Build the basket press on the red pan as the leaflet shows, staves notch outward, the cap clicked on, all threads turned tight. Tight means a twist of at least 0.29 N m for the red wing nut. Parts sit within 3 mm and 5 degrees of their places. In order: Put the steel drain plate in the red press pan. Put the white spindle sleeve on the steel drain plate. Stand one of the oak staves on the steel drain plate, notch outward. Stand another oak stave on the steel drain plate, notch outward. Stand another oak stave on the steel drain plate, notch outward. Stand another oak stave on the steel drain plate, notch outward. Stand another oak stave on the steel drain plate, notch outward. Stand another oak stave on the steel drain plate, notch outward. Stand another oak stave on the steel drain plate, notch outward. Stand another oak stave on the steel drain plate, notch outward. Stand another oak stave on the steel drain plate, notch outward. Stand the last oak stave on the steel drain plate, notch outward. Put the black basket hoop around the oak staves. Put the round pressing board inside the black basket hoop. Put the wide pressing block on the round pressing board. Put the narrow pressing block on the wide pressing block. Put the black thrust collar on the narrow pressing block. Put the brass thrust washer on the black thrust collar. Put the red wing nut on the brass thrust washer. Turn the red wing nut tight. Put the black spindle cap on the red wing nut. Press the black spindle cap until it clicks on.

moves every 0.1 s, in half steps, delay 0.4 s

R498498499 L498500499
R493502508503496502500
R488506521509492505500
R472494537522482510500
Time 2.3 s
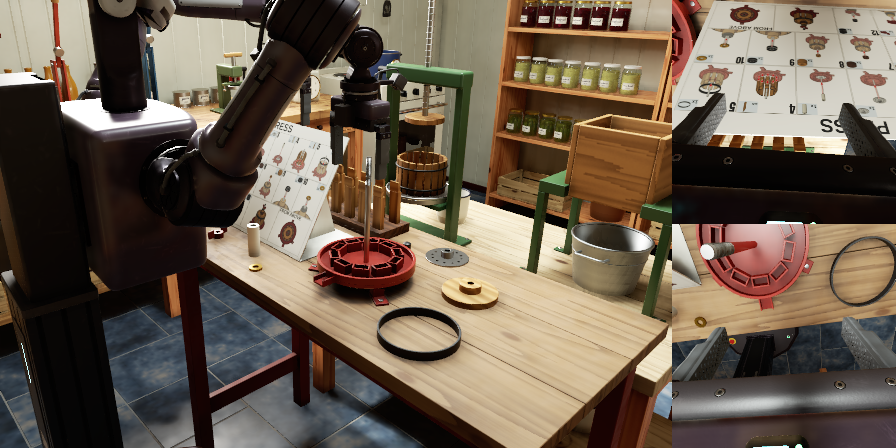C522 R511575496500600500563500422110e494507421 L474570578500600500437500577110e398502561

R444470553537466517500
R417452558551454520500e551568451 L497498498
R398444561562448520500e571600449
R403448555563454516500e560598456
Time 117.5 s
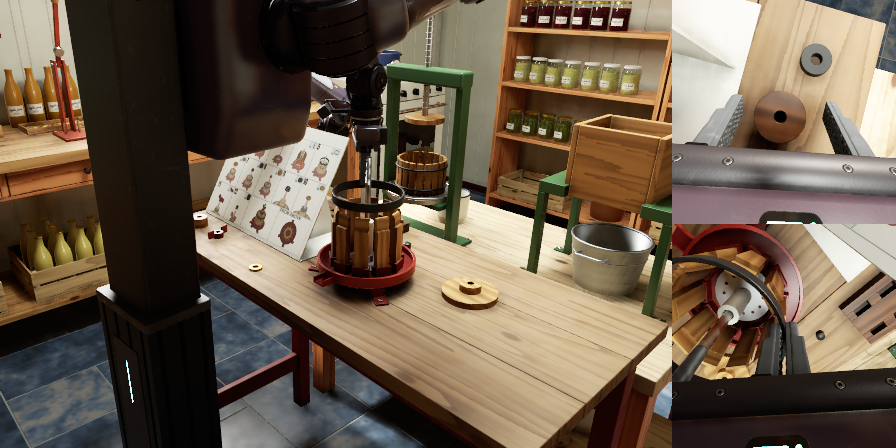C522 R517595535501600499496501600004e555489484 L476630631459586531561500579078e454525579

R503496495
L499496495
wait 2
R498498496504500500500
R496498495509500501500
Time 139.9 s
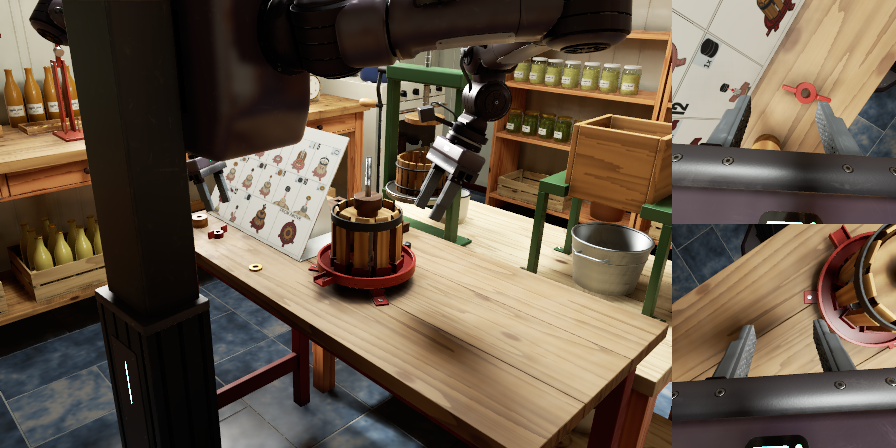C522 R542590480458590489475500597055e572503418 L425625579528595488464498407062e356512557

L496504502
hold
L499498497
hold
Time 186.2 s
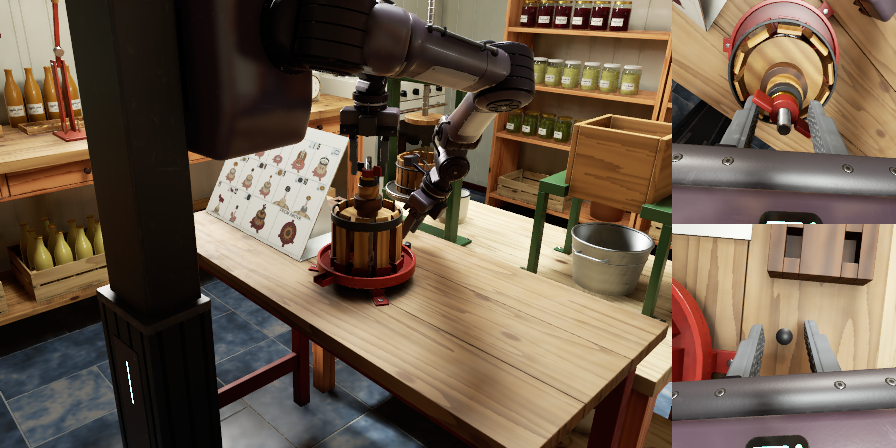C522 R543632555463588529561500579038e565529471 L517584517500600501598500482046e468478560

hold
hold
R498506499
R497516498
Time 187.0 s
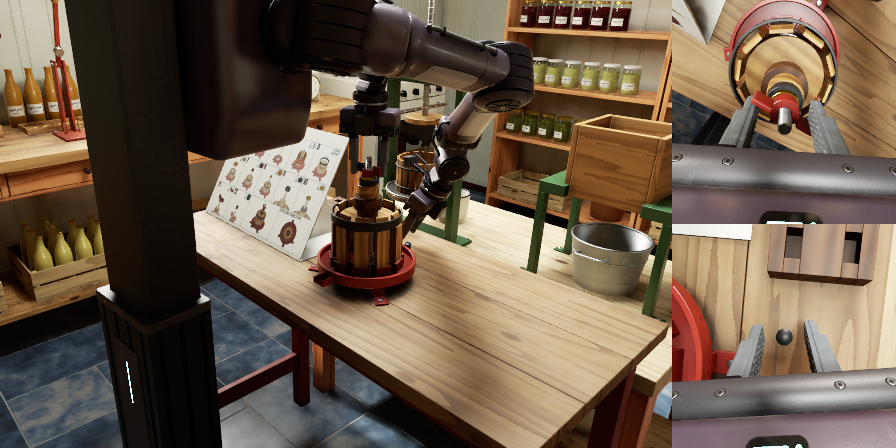C522 R543632555463588529561500579038e565530471 L517584517500600500594500466048e468477560

hold
hold
hold
L498498499
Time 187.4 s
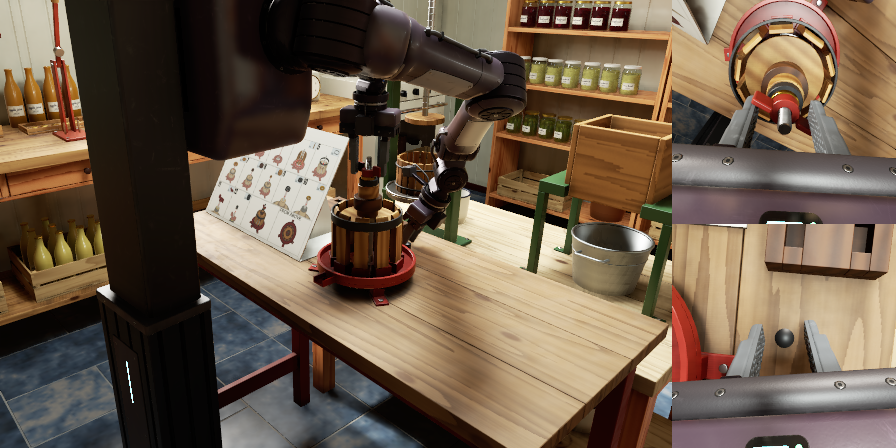C522 R543639555463588528561500579038e563533472 L517584517500600500594500466048e468477560

hold
L497496498
L496486500500500500500
R497494498 L495474504
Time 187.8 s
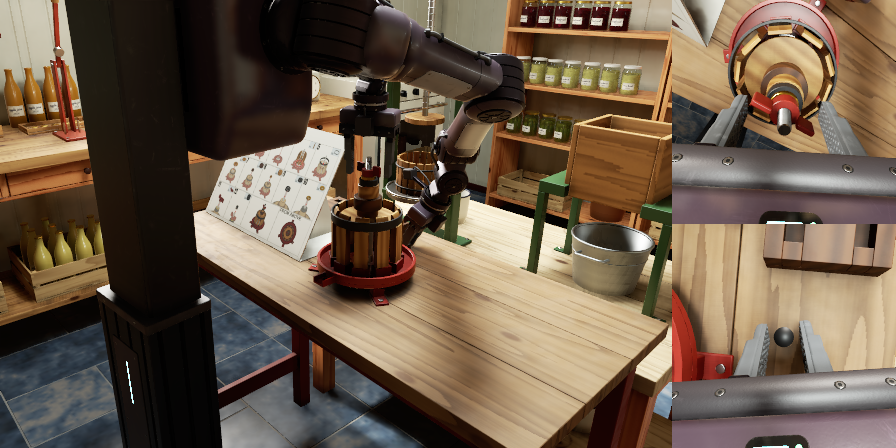C522 R543639555463588528561500579022e562534473 L518584518500600501593500464075e468477560

R497480498 L488460516
R497462498 L477452535500498500500
R491434492 L464452567500496500500e433470532
R480408483e530448469 L451458592e414472540
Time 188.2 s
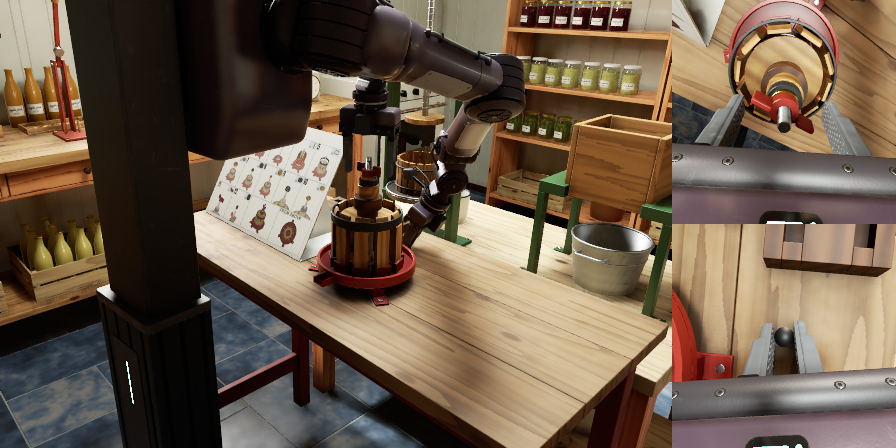C522 R543639555463588528561500579018e562534473 L518583517500600501593500464075e468476560

R470388471e532438456 L448456602500496500500e406478542
R461380459e528440447 L449454604500496500500e408482535
R456378452e523446444 L453456600500496500500e414486524
R455380446e520450447 L457458593
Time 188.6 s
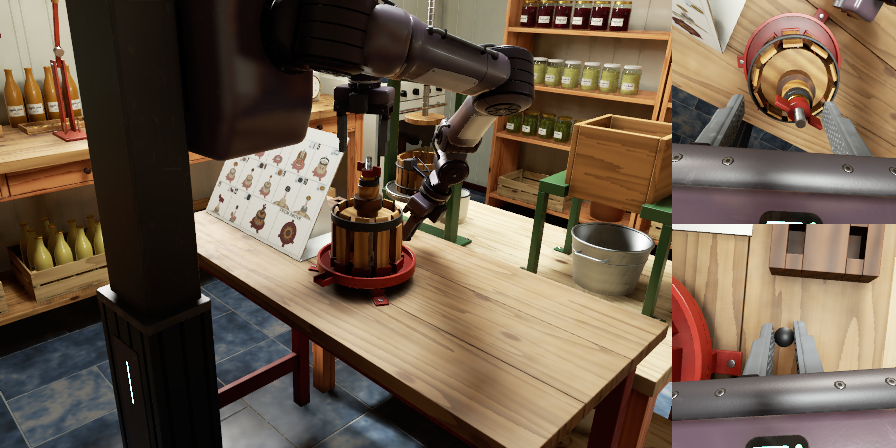C522 R542631554463588529561500579018e566529469 L514573526500600501594500465075e458470564

R454386441e513452445 L465466579500498500500
R453388438e508452447 L470474564
R455392434 L479484541502498501500
R454400432 L487490522
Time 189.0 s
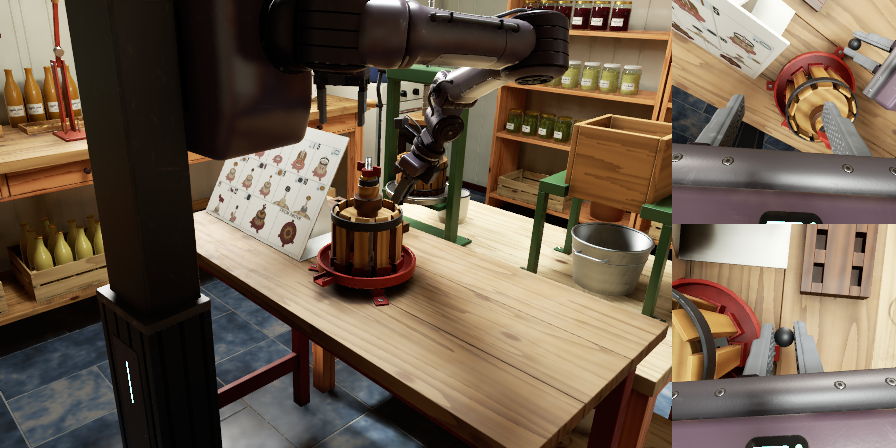C522 R535605546463588529562500579018e573516457 L503564549501600500595500468075e436466572

R459426432 L495494509
R465452438 L497498501
R473478454
R482496471
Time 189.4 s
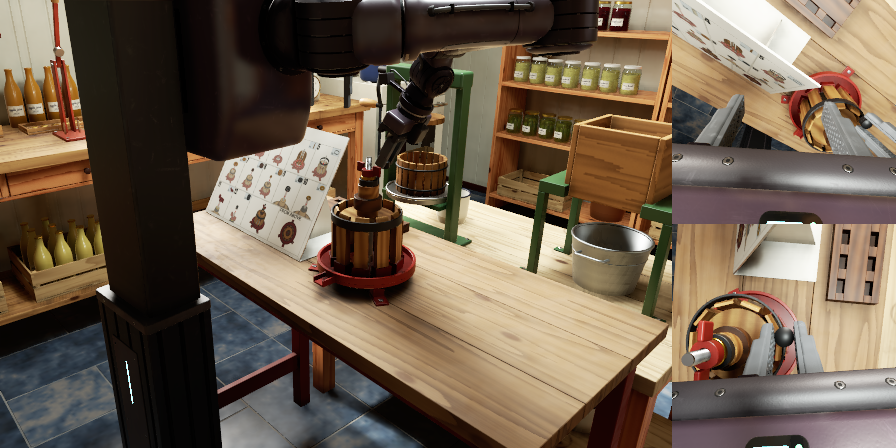C522 R525580533464588529562499579018e575505443 L496558564501600500595499469075e424465574

R489502487
hold
hold
R498498499
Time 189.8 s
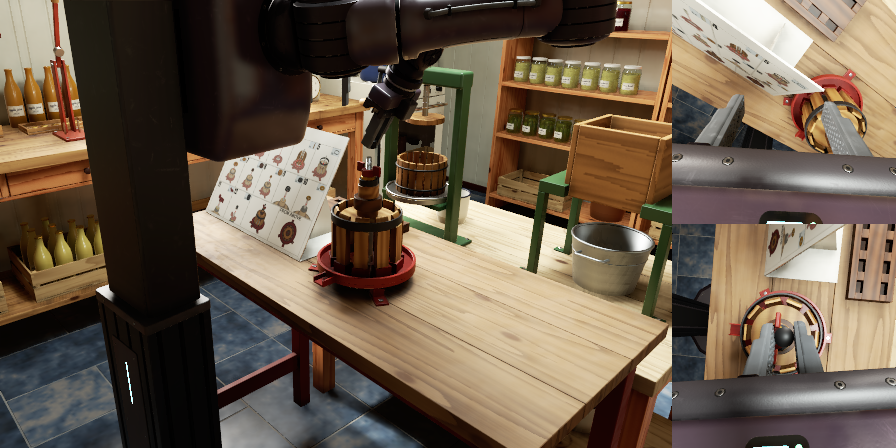C522 R517569520463588529561500579018e575502433 L496557565500600500595500469075e424465574

hold
hold
hold
L499498497
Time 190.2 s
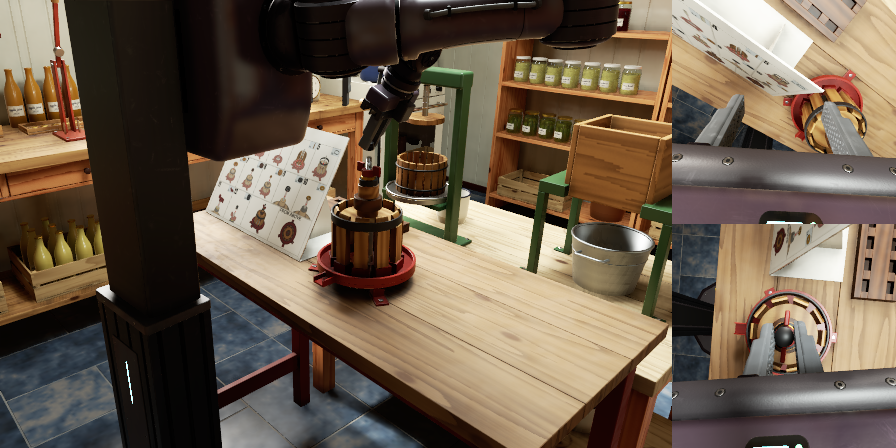C522 R516569518463588528561500579018e575503432 L496557565500600500595500469075e424465574

hold
L498498499
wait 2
R498506496
R499514495
R499516497502500501500
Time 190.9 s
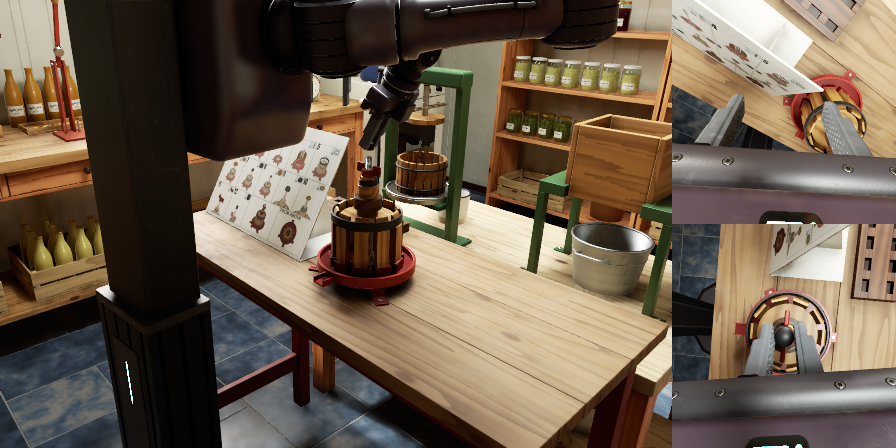C522 R517569518463588528561500579018e575503432 L496557565500600500595500469075e424465574

R498514499
R499512497
R498510499
hold
hold
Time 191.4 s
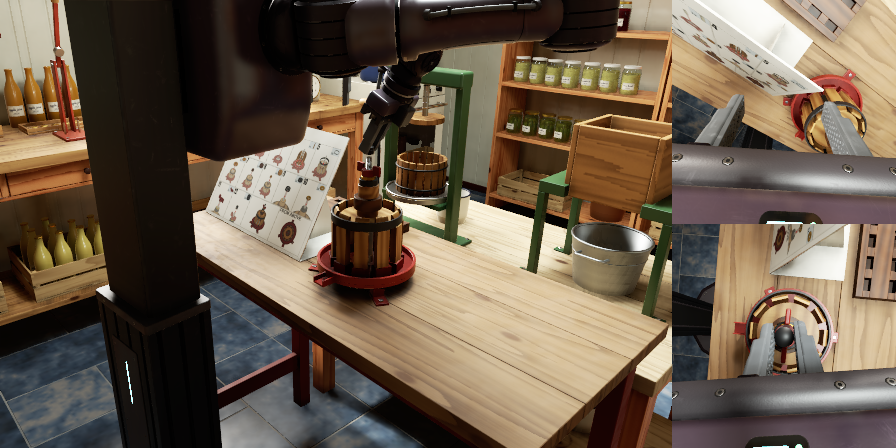C522 R517572518462588529561500579018e575504431 L496557565500600500595500469075e424465574

hold
R498506499e500496504
R498514499
R498516499
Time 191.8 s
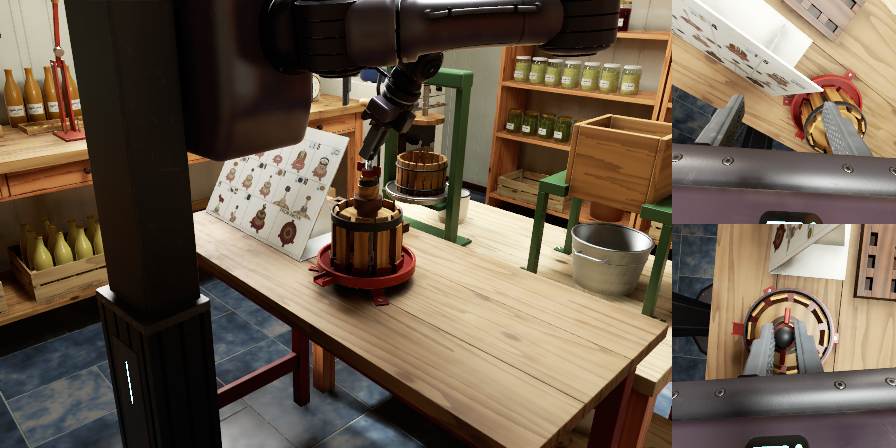C522 R517574518462588529561500579018e575505431 L496557565500600500595500469075e424465574

R499522497
hold
hold
hold
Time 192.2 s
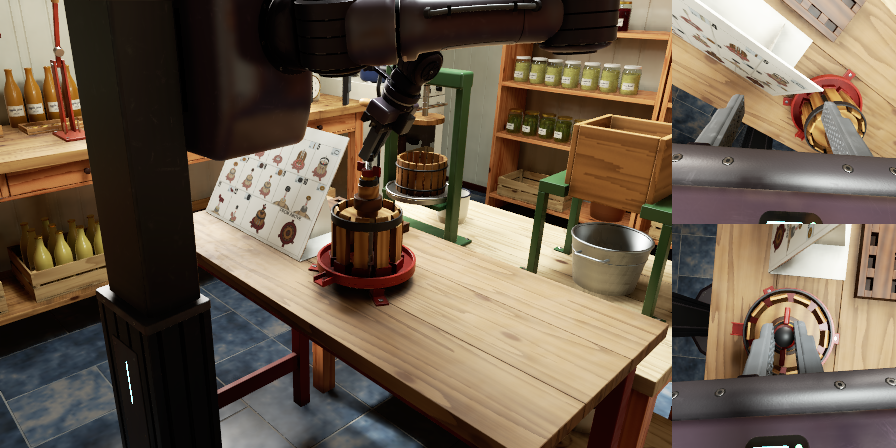C522 R517575518462588529561500579018e575504431 L496557565500600500595500469075e424464574

R498512499
R498510499
R498504499
R498498499
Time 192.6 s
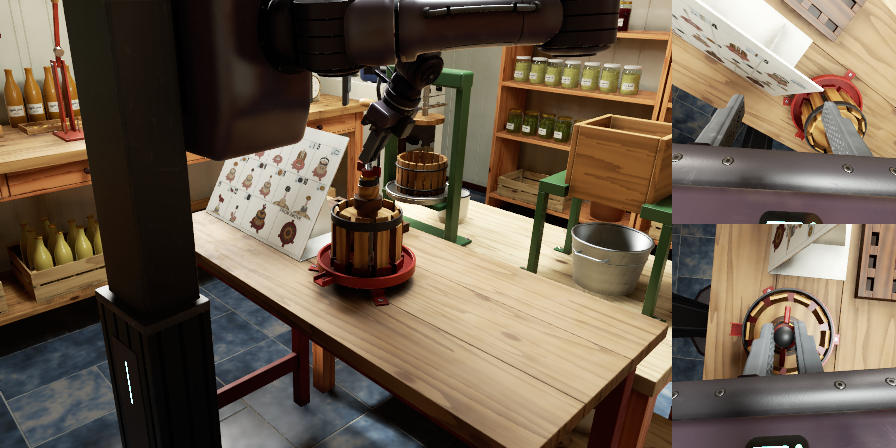C522 R517576518462588530561500579018e575505431 L496557565500600500595500469075e424465574

R498496499
hold
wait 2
R498488499
R498478499
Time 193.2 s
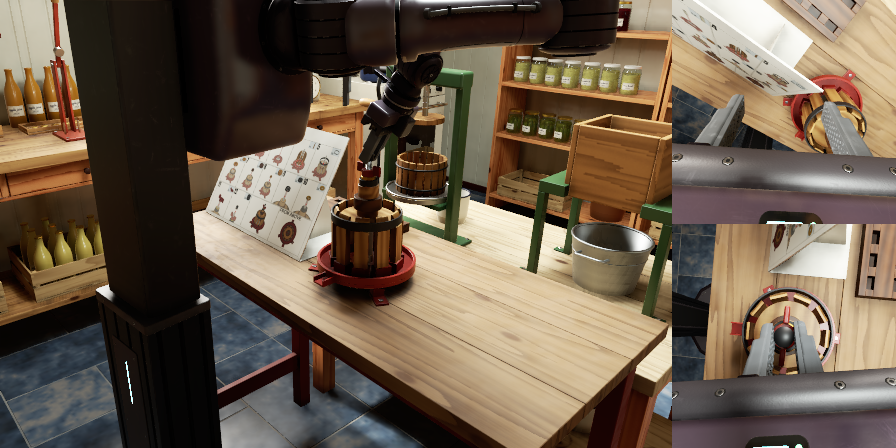C522 R517576518462588529561500579018e575505432 L496557565500600500595500469075e424465574

R498478499
R497480498
R497488498
R498496499
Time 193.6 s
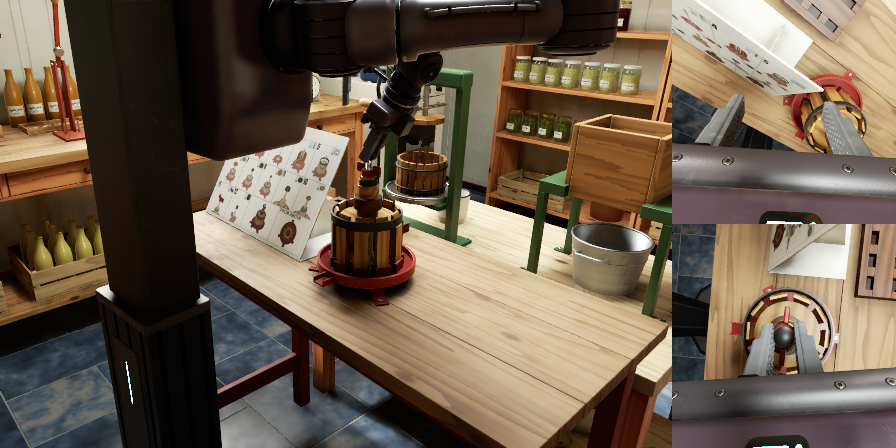C522 R517575518462588529561500579018e575505431 L496557565500600500595500469075e424465574

hold
hold
R499510497
R498520496
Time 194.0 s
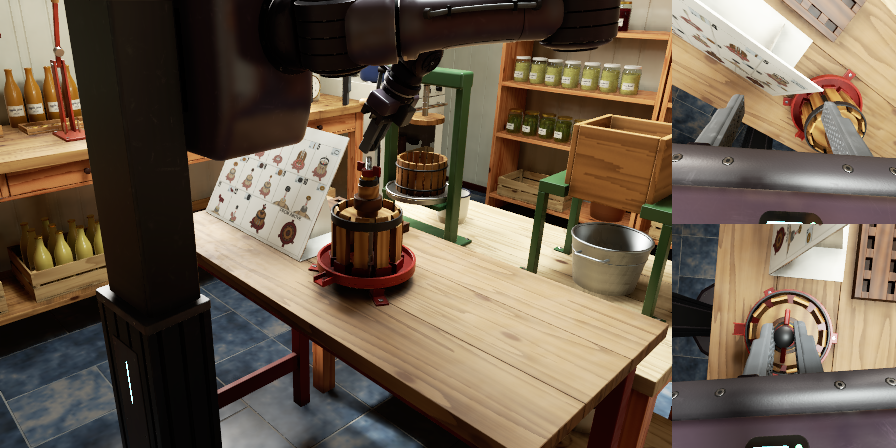C522 R517571518462588529561500579018e575503431 L496557565500600500595500469075e424465574

R497520498
R498514499
R498508499
hold
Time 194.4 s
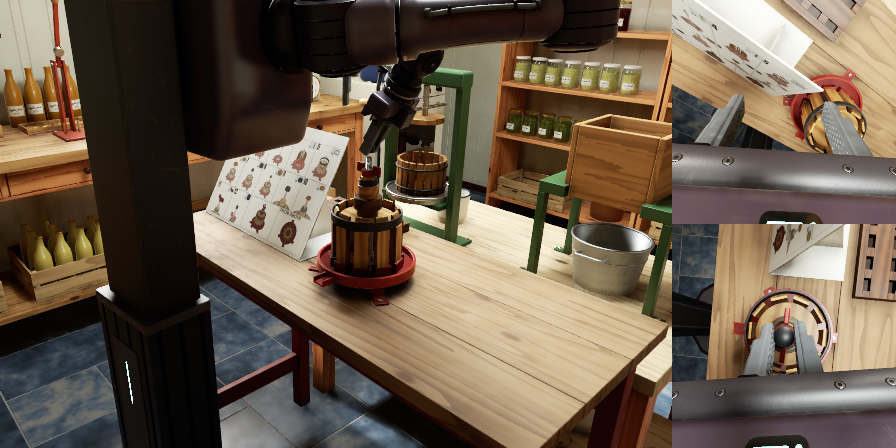C522 R517573518462588529561500579018e575504431 L496557565500600500595500469075e424465574

hold
hold
R498504499
R498508499
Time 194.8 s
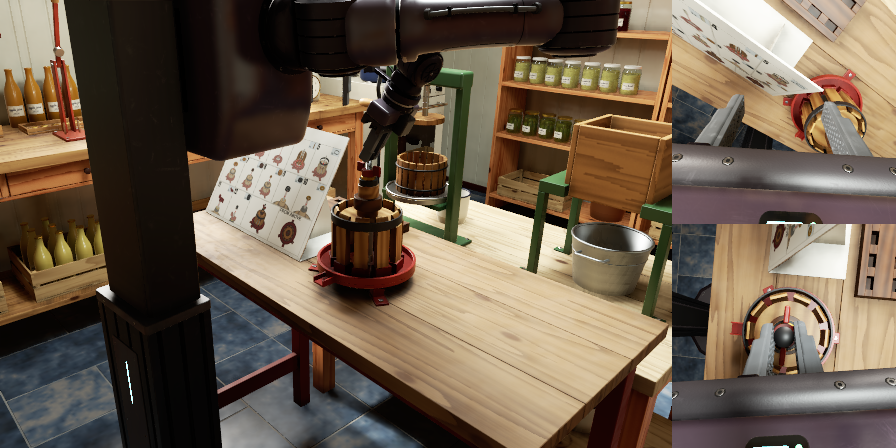C522 R517575518462588529561500579018e575505431 L496557565500600500595500469075e424465574

hold
R499502497498500499500
hold
hold
hold
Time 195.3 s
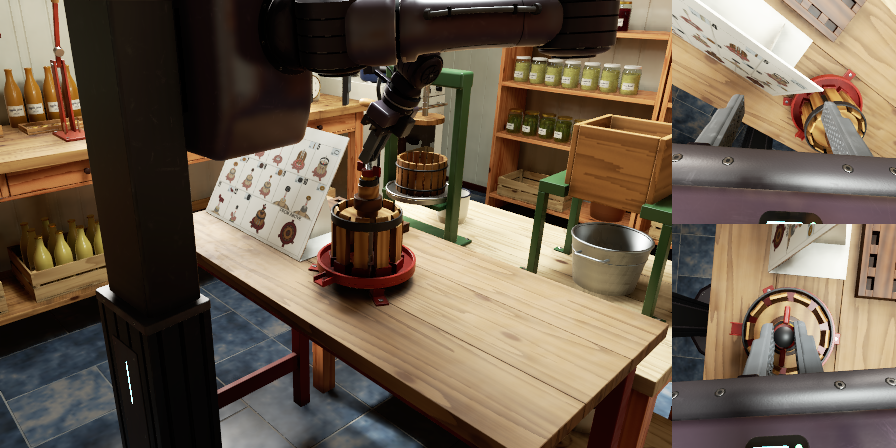C522 R517576518462588529561500579018e575506431 L496557565500600500595500469075e424465574

R498500499500500500521
R498498499
hold
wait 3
R499498497
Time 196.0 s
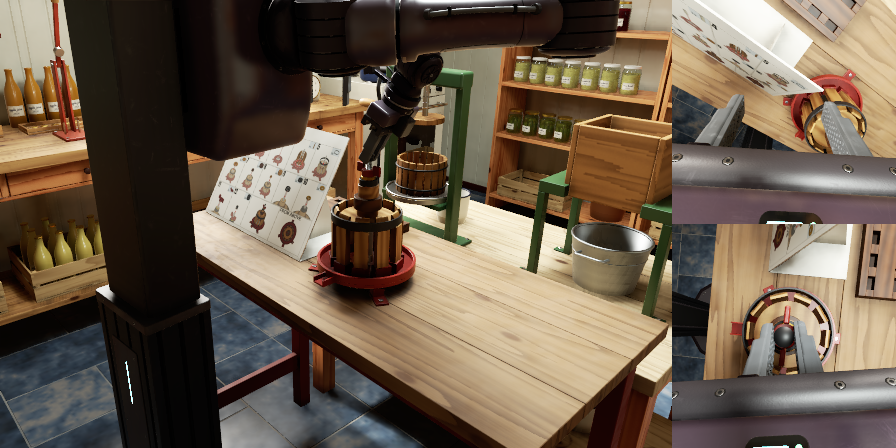C522 R517576518462588529561500579018e575506431 L496557565500600500595500469075e424465574

R500488496
R503478495
R503476495
R500478496
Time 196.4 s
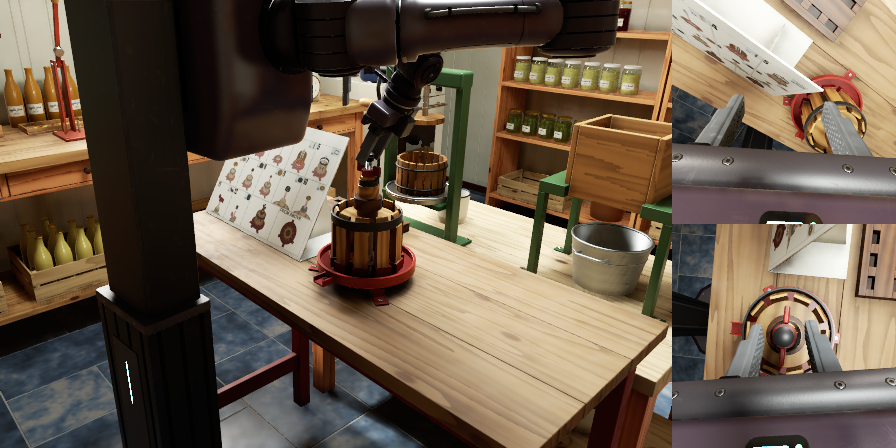C522 R517576518462588529561500579039e575506432 L496557565500600500595500469075e424465574

R499486497
hold
hold
R498500499500500500461
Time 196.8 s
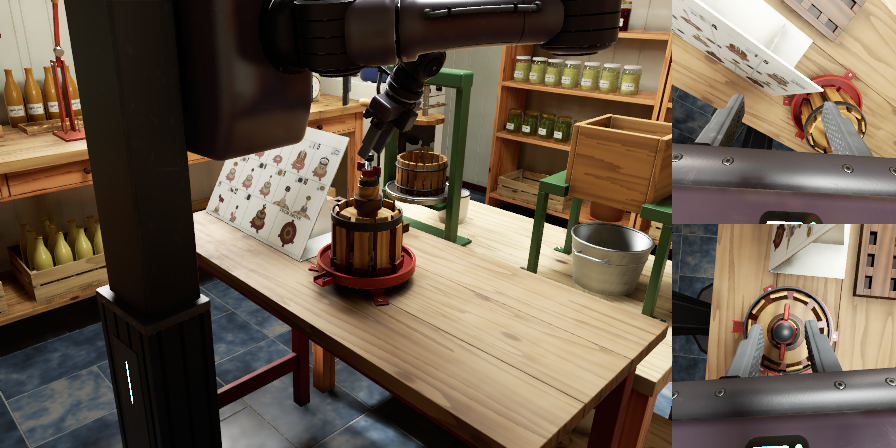C522 R518572517462588529561500579039e575504430 L496557565500600500595500469075e424465574

hold
hold
hold
hold
hold
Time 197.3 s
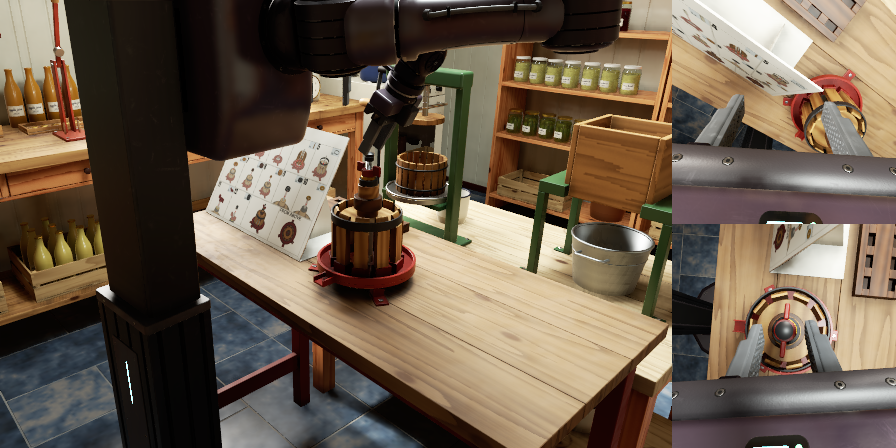C522 R518571517462588529561500579039e575504429 L496557565500600500595500469075e424465574

hold
R498506499
R498512499e500498504
R498516499
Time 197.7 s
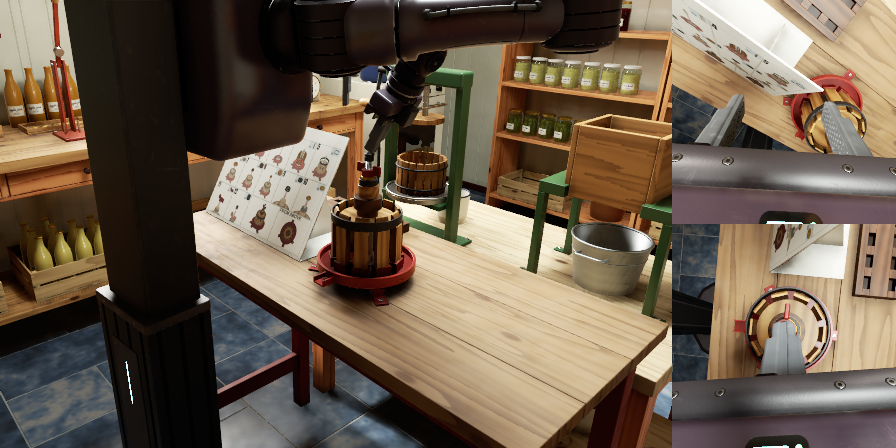C522 R518571517462588529561500579000e575504429 L496557565500600500595500469075e424465574

R497522498
R497528498
R496532500
R498534499
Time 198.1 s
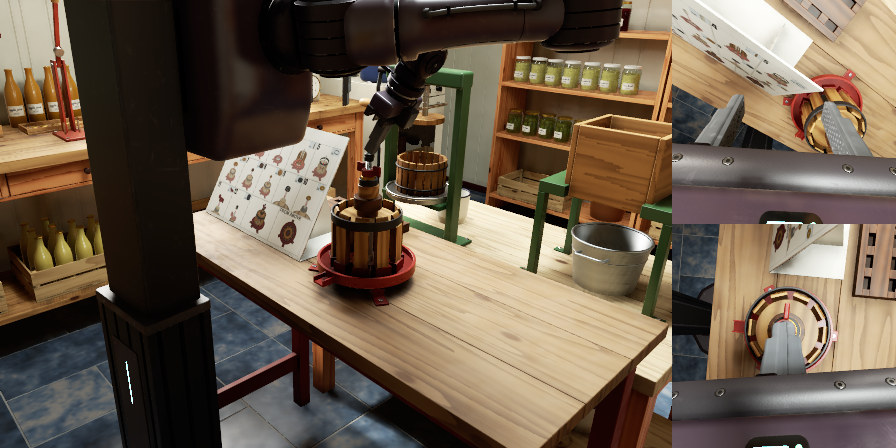C522 R518572517462588529561500579000e575504429 L496557565500600500595500469075e424465574

R498534499
hold
hold
R498522499493502496500
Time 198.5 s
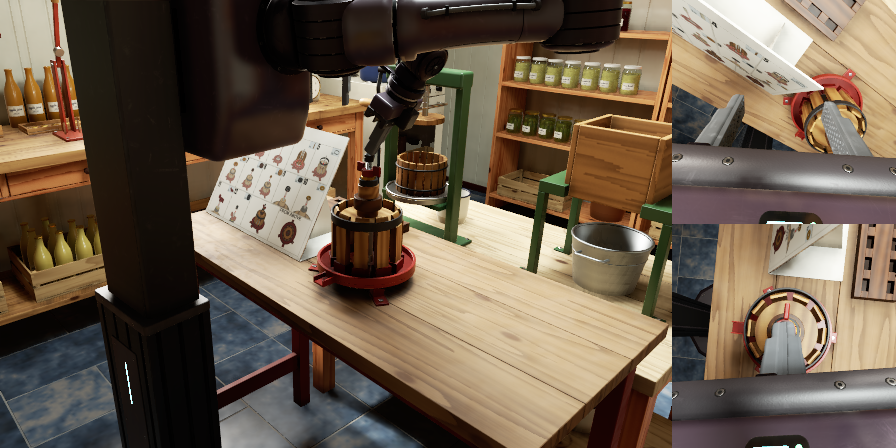C522 R518572517462587531561499579000e575504429 L496557564500600501595500469075e424465574

R498512499
R498502499493502496500
R498494499496502495539
R497492498499500497500
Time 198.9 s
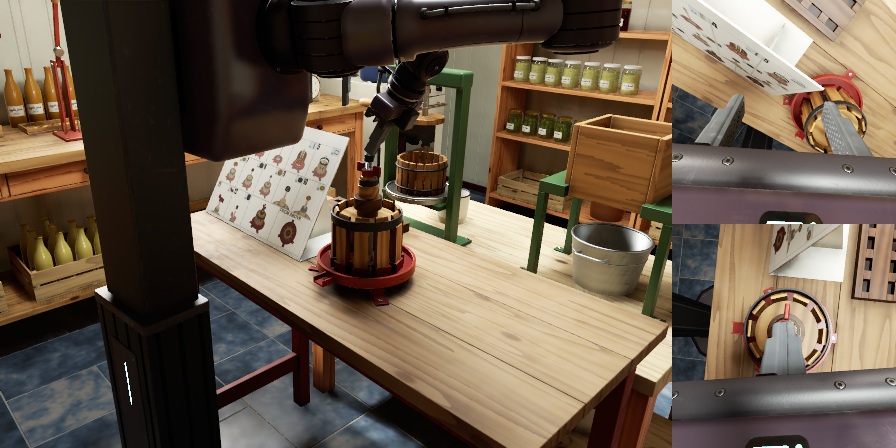C522 R518572517461587530561500579000e575504429 L496557564500600500595500469075e425465574

R495494497
hold
hold
hold
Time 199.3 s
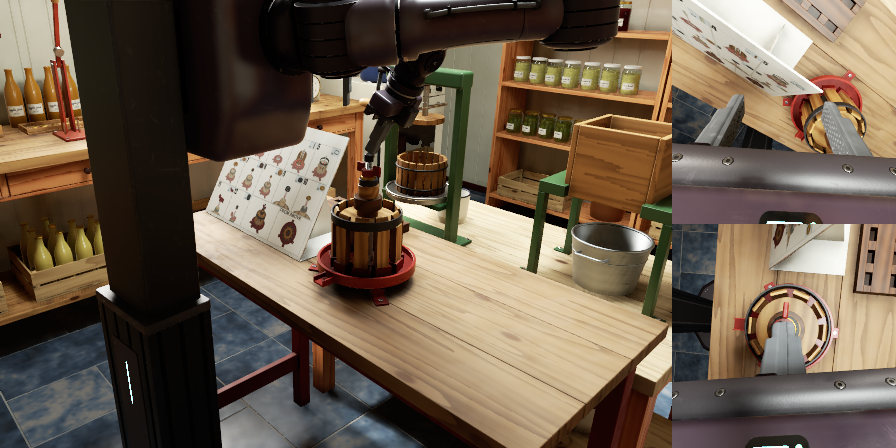C522 R518572517463589527561501579000e575503431 L496557565500600500595500469075e424465574

R498502499
R498510499
R498520499
R498522499
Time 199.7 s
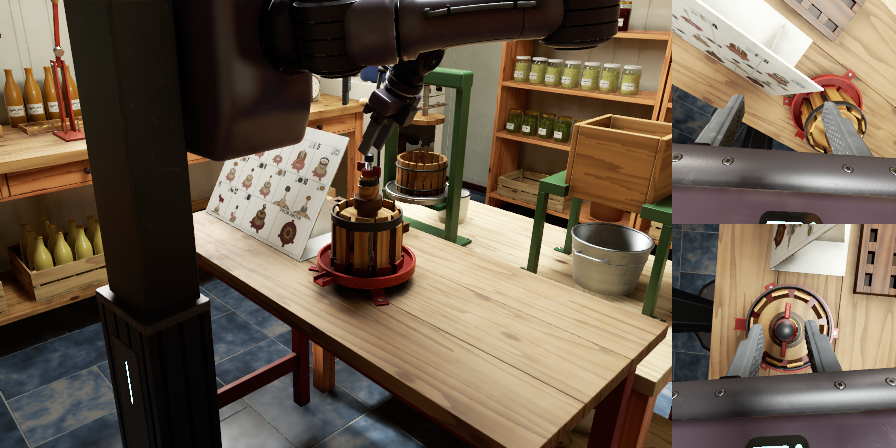C522 R518571517463589527561501579039e575503431 L496557565500600500595500469075e424465574

R498518499
R498510499
hold
hold
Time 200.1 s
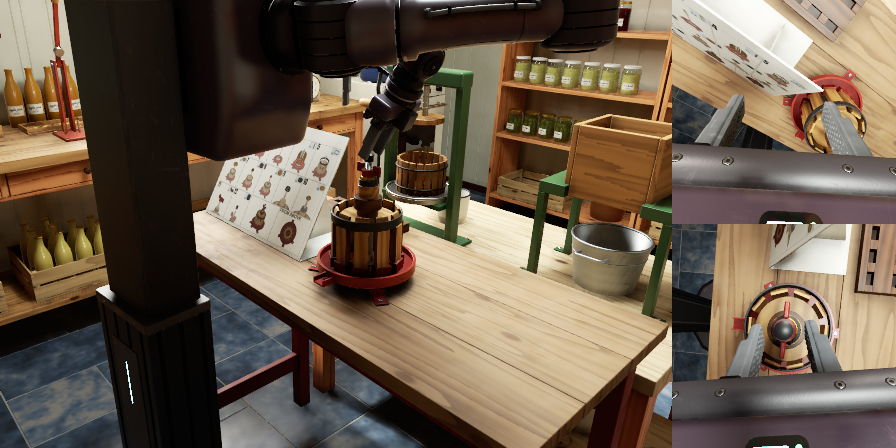C522 R518574517463589527561501579039e575504431 L496557565500600500595500469075e424465574

R498500496500500500461
hold
R498500499
hold
hold
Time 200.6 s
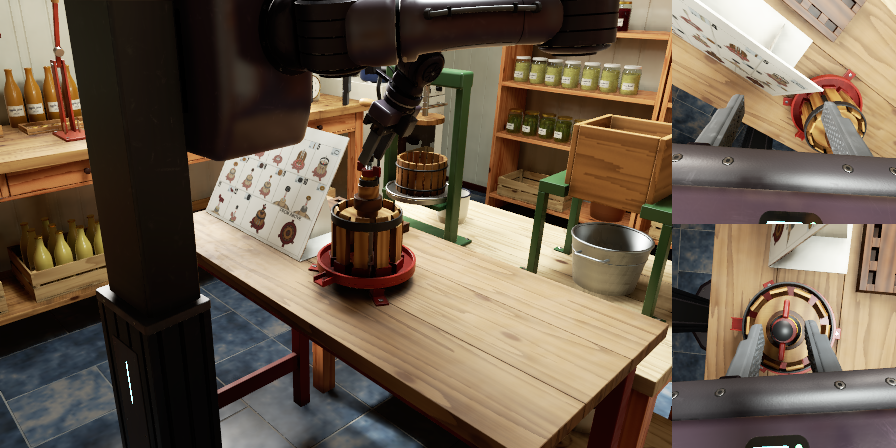C522 R518576517463589527561501579039e575505432 L496557565500600500595500469075e424465574

hold
R498498499
hold
hold
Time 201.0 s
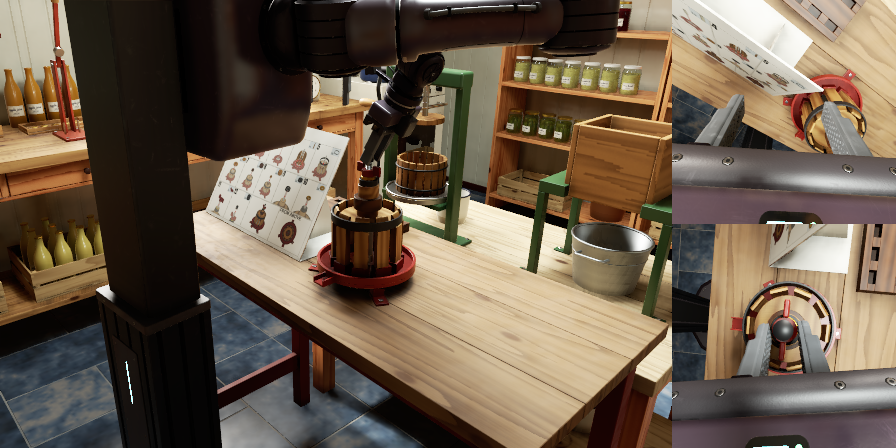C522 R518576517463589527561501579019e575505431 L496557565500600500595500469075e424465574

hold
hold
R498496499
hold
hold
R498496499500500500512
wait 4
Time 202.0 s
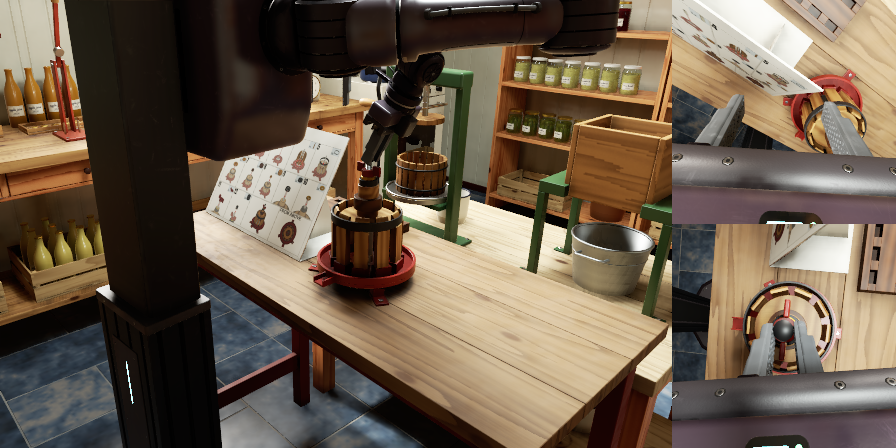C522 R518576517463589527561502579018e575505432 L496557565500600500595500469075e424465574

hold
R502492497
R507478492
R531472490499510497500
R570478492496524495500
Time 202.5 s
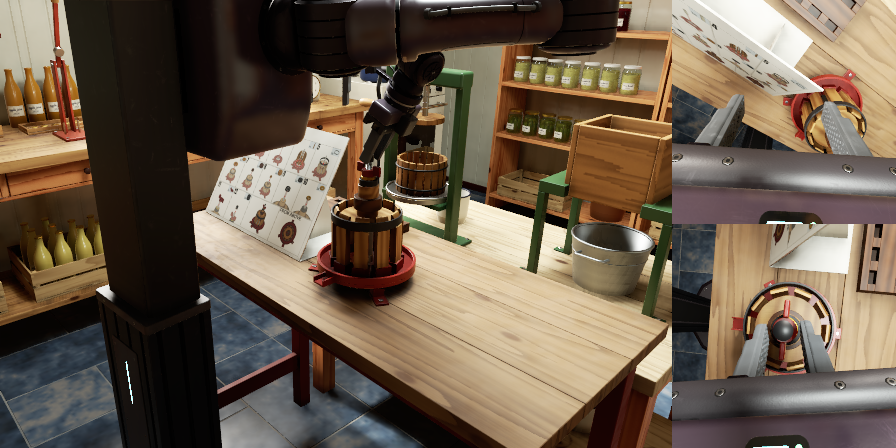C522 R518576517463589527561502579030e575505432 L496557565500600500595500469075e424465574

R604488493493534496500e492492463
R624498498493540496500e492492465
R623504500494540494500
R606502501494534494500
